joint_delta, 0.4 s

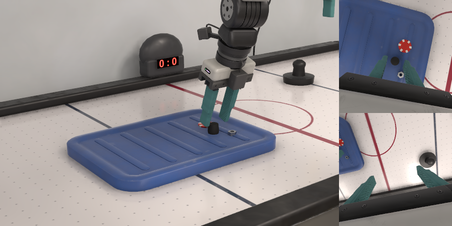R joints -5 34 -5 87 -8 60 5, 653 -165 279, 0 0 -100, 0 -100 0, 110. L joints -6 57 -8 88 -12 16 13, 754 130 59, 34 0 -94, 0 -100 0, 44. Camera -170 882 454, 79 -54 -31, -57 -82 -2

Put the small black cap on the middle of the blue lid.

L504527499484501487500500
